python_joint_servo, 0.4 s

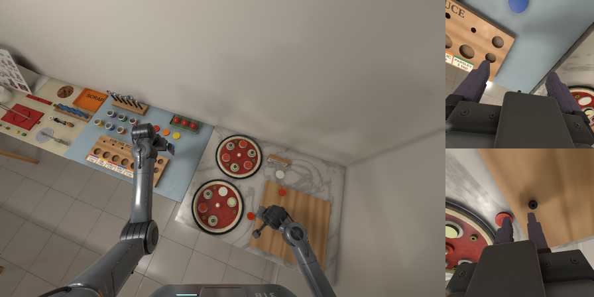R joints -32 14 -11 113 -28 -77 78, 208 -195 910, 0 1 -100, -55 -83 0, 27. L joints 14 2 6 84 3 -98 -9, 509 303 1007, 0 0 -100, 0 -100 0, 94. Torso joints 755. Base. Head 0 68. Camera 217 0 1783, 37 0 -93, 0 -100 0
right.servo_j([-0.554, 0.241, -0.199, 1.969, -0.488, -1.351, 1.362])
right.gripper.move(0.027)
left.servo_j([0.239, 0.032, 0.104, 1.470, 0.047, -1.712, -0.155])
left.gripper.move(0.094)
torso.move(0.755)
base.move(0.000, 0.000, 0.000)
head.move(0.000, 1.188)

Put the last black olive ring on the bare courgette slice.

right.servo_j([-0.585, 0.273, -0.163, 1.935, -0.485, -1.275, 1.428])
left.servo_j([0.239, 0.032, 0.103, 1.470, 0.047, -1.711, -0.154])
